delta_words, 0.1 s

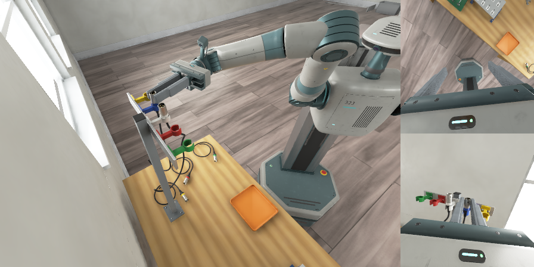R -139 294 432, -65 0 -76, -76 0 65, 20. L 563 379 275, 0 100 0, -98 0 20, 128. Camera 854, -4 72 69, 100 5 0

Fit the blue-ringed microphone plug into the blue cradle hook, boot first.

R right 1 near 1 tipright 1 open 13 L right 0 tipaway 0
